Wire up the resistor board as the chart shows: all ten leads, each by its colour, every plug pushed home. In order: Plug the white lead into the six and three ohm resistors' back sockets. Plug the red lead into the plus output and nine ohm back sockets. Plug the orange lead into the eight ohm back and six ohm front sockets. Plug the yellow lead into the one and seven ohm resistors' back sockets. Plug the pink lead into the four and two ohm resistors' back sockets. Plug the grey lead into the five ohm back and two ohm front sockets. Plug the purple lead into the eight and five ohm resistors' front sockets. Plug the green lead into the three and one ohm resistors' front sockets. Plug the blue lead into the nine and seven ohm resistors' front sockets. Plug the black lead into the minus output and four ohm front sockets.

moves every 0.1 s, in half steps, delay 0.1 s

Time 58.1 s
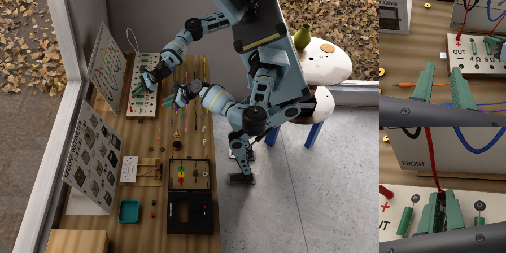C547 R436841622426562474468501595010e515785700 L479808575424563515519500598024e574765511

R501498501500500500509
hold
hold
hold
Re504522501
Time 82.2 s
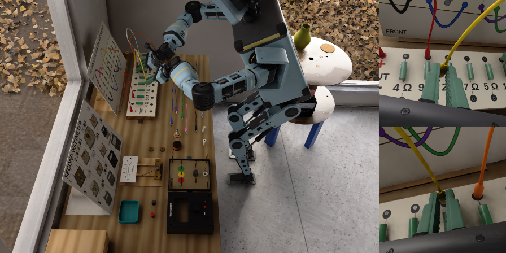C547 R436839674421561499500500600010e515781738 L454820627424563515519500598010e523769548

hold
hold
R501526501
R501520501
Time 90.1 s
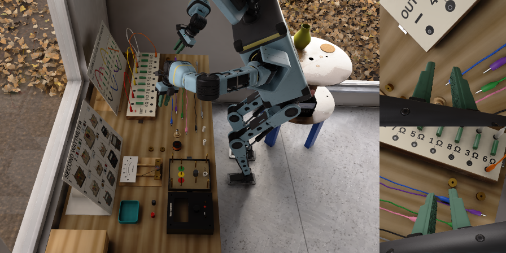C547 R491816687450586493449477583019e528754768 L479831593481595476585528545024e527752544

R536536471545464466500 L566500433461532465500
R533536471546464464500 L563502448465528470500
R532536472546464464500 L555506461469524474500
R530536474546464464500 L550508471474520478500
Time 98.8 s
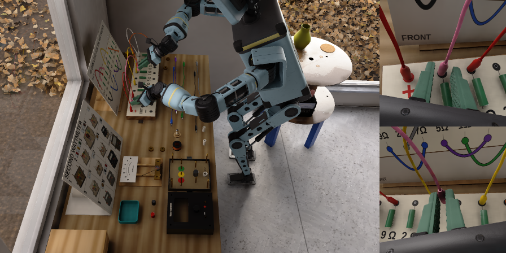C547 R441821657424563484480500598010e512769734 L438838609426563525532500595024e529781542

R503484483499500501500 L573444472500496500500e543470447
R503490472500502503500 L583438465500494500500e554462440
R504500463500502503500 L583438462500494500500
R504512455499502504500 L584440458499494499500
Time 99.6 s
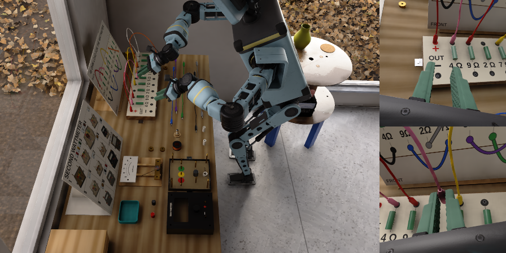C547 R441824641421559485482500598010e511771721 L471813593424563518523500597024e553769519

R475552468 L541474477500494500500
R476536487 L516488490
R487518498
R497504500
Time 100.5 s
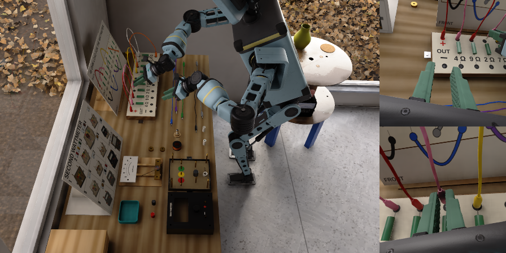C547 R436833635420558486483500599010e512779710 L479808588424563516520500598024e563767515

R499522499
R500522500
R501522501
R500528500
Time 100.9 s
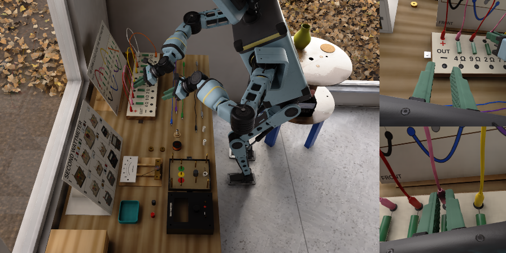C547 R436836635420558486483500599010e513781709 L479808588424563516520500598024e563767515

R500526500
R500528500
R500536500 L500502500
R500542500
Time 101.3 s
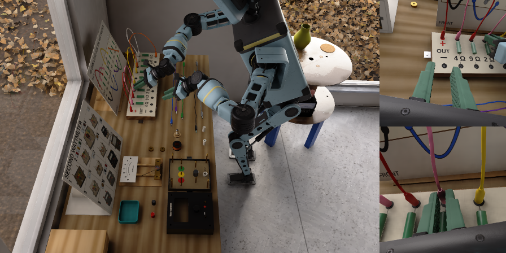C547 R436839635419557486483500599010e513783708 L479808588424563516520500598024e563767515

R500536500
hold
R500528500
R500520500
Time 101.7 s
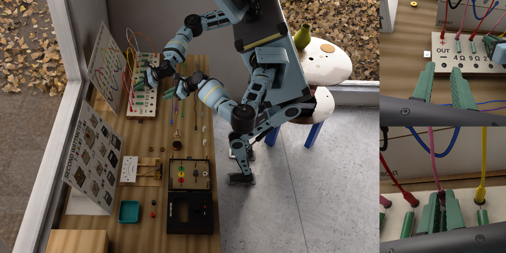C547 R436840635418555486483500599010e514785708 L480808588424563516520500598024e563767515

R500510500e497490497
R500500500
hold
R500498500
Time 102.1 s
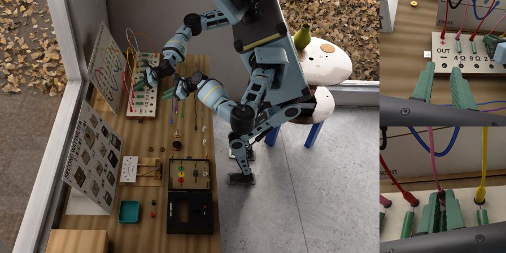C547 R436840635419557486483500598010e513783708 L479808588424563516520500598024e563767514

hold
hold
R500498500500500500514
hold
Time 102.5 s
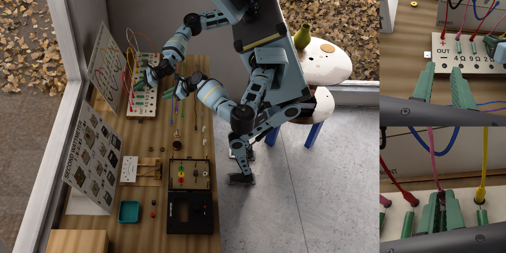C547 R436840635420558486483500598010e513783708 L479808588424563516520500598024e563767514

L500500500
hold
R515494507501500499500 L501498499497500497500
R542480521506496494500 L507492496494504494500
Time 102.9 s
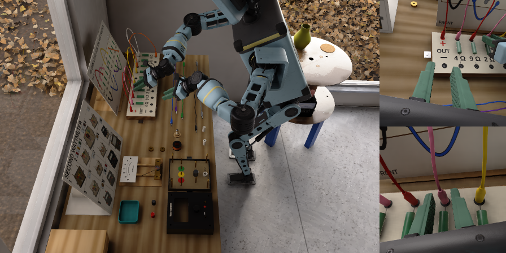C547 R437840635420558486483500598024e513783708 L479808588424563515520500598024e563767514

R567470544514490489500 L517490495487510490500
R588470568524482482500e491440589 L531498492479518481500
R600476584532474475500e497428595 L543510492471524473500
R603484593539470468500e505426592 L550518494465528470500e493478504
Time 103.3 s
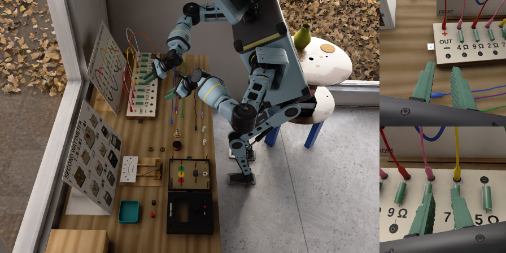C547 R452834646427567486473490596024e511775721 L484807587432572514530509595024e564765514

R603492595545466466500e511432575 L554526498462532467500
R599494594546464464500e516438565 L557528501460532464500
R597498590546464464500e516446548 L556532507458534462500
R595502584546464464500e515452536 L556532512458534462500
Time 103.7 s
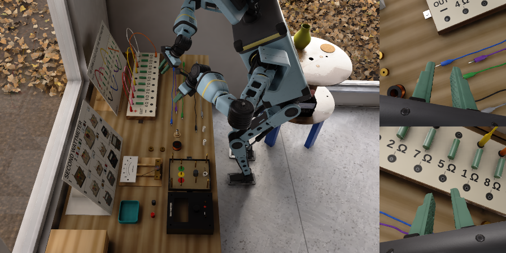C547 R474831665449586495446472579024e514760739 L496813586455589504555524580024e560761516

R593504580547464463500e511456523 L558534517458534462500
R589502575547464463500 L558534522460532464500
R586506570547464463500 L556536527460532464500
R585508565547464463500 L555536531460532464500
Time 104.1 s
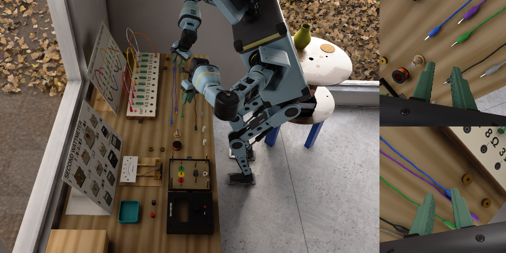C547 R493831682472595515420468551024e516751745 L508820590478596483579527555024e546758524

R584508561547464463500 L553538535460534464500
R582510554547464463500 L553540541460534464500e410506606
R581516550547464463500 L554546545460532464500e411492633
R578524547546466464500e483512447 L553552549460532464500e418484651
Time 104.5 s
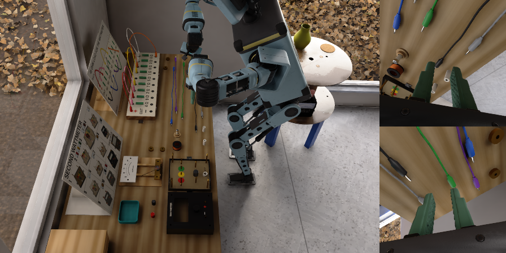C547 R511833694490590542403481518024e516749741 L520828598496590457595516525024e527759543

R567534541539470468500 L544556540465528470500e439510636
R545540529527480479500 L531556526476520478500
R524536516516490488500 L518546510488510487500
R508518506506496494500 L506522503496504496500
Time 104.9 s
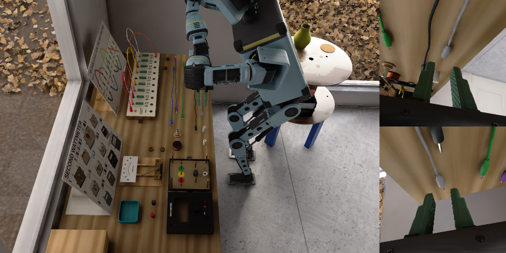C547 R523840701497578562400499496024e513753731 L529840605503578438600501505024e514761570

hold
hold
hold
R497514508 L499516493
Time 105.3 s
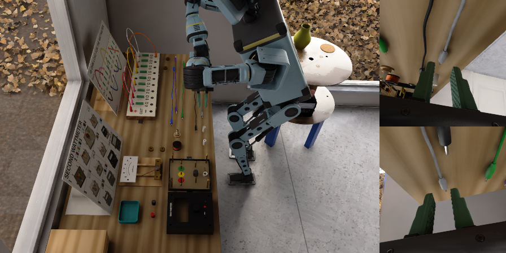C547 R524841702497578563400500495024e512755730 L529842605503578437600500505024e513763572

R495528518 L499530484
R497534523 L500536480
R497532520 L500532480501500501500
R498524513 L503522486
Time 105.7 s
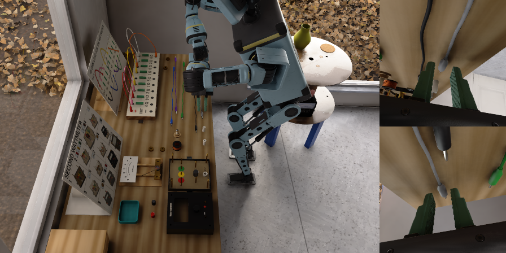C547 R523847705497578563400500495024e512758732 L529848602503578437600500505024e514766570

R500512506 L502512493
R499504501 L500506500
hold
R500502500500498500500
hold
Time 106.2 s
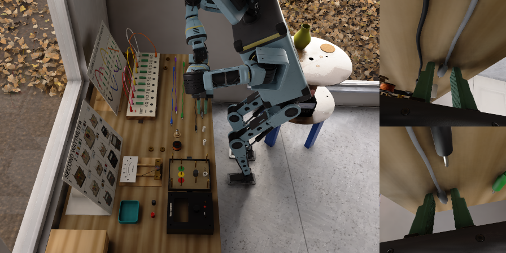C547 R523849707497578563400500495024e512760733 L529850600503578437600500505024e514768569

R500500500
R500500500500500500476 L500502500500500500476
hold
hold
